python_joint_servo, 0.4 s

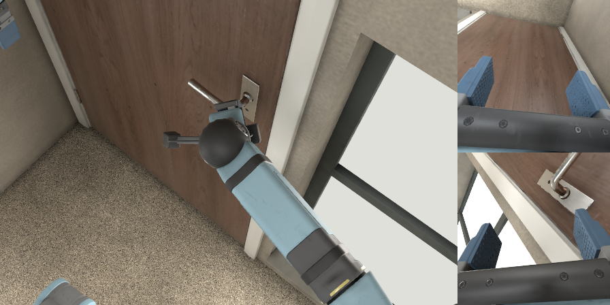R joints 98 27 -91 104 -110 72 -58, 628 -40 1100, 50 21 -84, 52 70 49, 94. L joints 106 69 -82 113 105 -109 47, 481 405 1198, 0 0 -100, 0 100 0, 94. Torso joints 271. Camera 245 -287 1991, 35 24 -91, 62 -78 4
right.servo_j([1.710, 0.477, -1.597, 1.815, -1.924, 1.253, -1.012])
right.gripper.move(0.094)
left.servo_j([1.858, 1.203, -1.431, 1.979, 1.838, -1.899, 0.829])
left.gripper.move(0.094)
torso.move(0.271)

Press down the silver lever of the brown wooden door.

right.servo_j([1.659, 0.354, -1.620, 1.800, -2.220, 1.276, -0.592])
left.servo_j([1.857, 1.202, -1.432, 1.978, 1.838, -1.899, 0.828])
